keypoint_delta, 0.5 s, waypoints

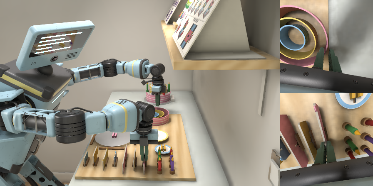R 6 621 996, 0 100 0, 100 0 -5, 4. L 97 590 1538, 0 100 0, 31 0 95, 14. Base. Camera 676, -1 32 95, 100 2 0

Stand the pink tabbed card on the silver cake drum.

R497477504505501499496501500 L500500500 B500500500
